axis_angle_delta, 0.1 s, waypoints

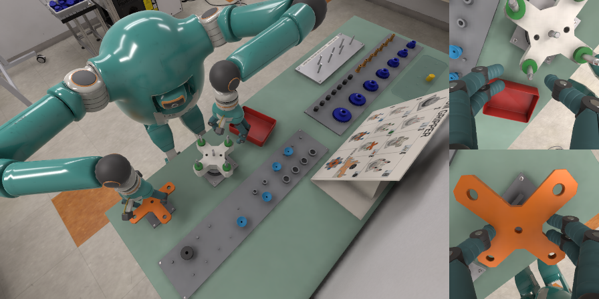R 422 -259 81, -1 0 -100, -58 -81 1, 63, tips 0 -44 145, 12 36 146, -12 37 146. L 409 58 154, 2 0 -100, -82 -57 -2, 51, tips 0 35 145, 12 -34 147, -12 -33 146. Base. Camera 745 -158 756, -43 25 -87, 57 82 -5

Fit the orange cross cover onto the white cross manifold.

right position: -0.2 3.0 6.4; rotation: 0.24 -0.97 0.02 0.6; gripper: 4.8; thumb: 0.0 1.7 -0.2; index: 0.0 -1.3 -0.2; middle: 0.0 -1.3 -0.2
left position: 4.5 1.2 2.0; rotation: 0.06 -0.01 1.00 12.3; gripper: 5.2; thumb: 0.0 0.0 0.0; index: 0.0 -0.1 0.0; middle: 0.0 0.0 0.0
base: 0.0 0.0 0.0
